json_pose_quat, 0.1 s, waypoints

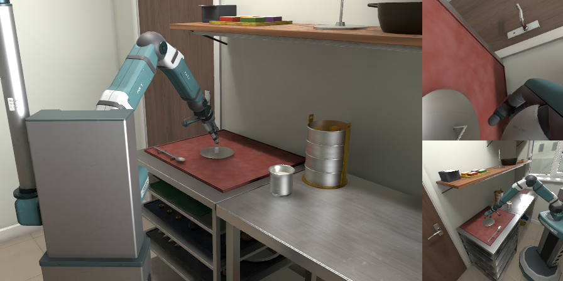R 643 -304 81, 5 -41 -91, 100 1 5, 26, tips 15 18 125, 15 75 125, 6 43 75. Base. Camera -1042 -351 636, 95 4 -32, 4 -100 -2
{"arm": {"position": [0.643, -0.304, 0.081], "rotation": [0.168, 0.693, 0.689, -0.130], "gripper": 0.026, "thumb": [0.015, 0.018, 0.125], "index": [0.015, 0.075, 0.125], "middle": [0.006, 0.043, 0.075]}, "base": [0.000, 0.000, 0.000]}

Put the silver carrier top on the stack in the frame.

{"arm": {"position": [0.643, -0.303, 0.053], "rotation": [0.167, 0.695, 0.687, -0.130], "thumb": [0.016, 0.018, 0.124], "middle": [0.006, 0.043, 0.073]}}
